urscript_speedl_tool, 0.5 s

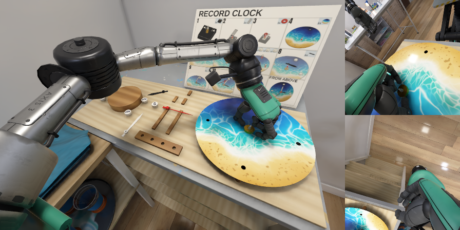R 408 252 -8, -61 40 68, 28 92 -29, 14, tips 15 32 125, 21 62 126, 4 62 126, -12 61 122, -28 64 109. L 191 338 248, 0 100 0, -55 0 83, 21, tips 17 -22 107, 17 -71 108, 6 -44 74, -10 -40 66, -21 -39 60. Base. Head 23 32. Camera 369, -7 71 70, 100 10 0

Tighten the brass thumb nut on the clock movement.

speedl(in_tool([0.000, 0.000, 0.000, 0.00, 0.00, 0.00]), a=5) # right
rq_move(216) # right
set_thumb([0.000, 0.000, 0.000]) # right
set_index([0.000, 0.000, 0.000]) # right
set_middle([0.000, 0.000, 0.000]) # right
set_ring([0.000, 0.000, 0.000]) # right
set_little([0.000, 0.000, 0.000]) # right
speedl(in_tool([0.001, 0.005, -0.001, -0.01, 0.00, -1.72]), a=5) # left
rq_move(201) # left
set_thumb([0.000, 0.000, 0.000]) # left
set_index([0.000, 0.000, 0.000]) # left
set_middle([0.000, 0.000, 0.000]) # left
set_ring([0.000, 0.000, 0.000]) # left
set_little([0.000, 0.000, 0.000]) # left
set_base([0.000, 0.000, 0.000])
set_head([0.00, 0.00])
